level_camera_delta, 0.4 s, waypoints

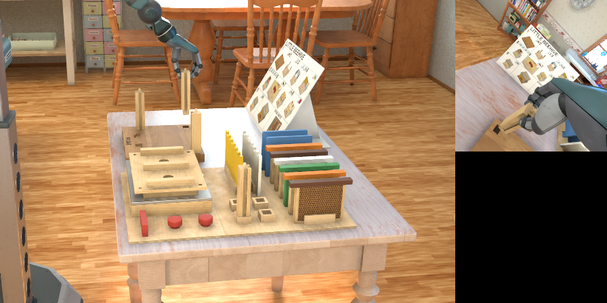R -122 597 2174, 0 100 0, 98 0 21, 21, tips 16 29 124, 24 66 126, 6 65 125. Base. Camera 804, 1 37 93, 100 -2 0

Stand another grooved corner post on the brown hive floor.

R500538500500500500485t500513496i499492498m500494498
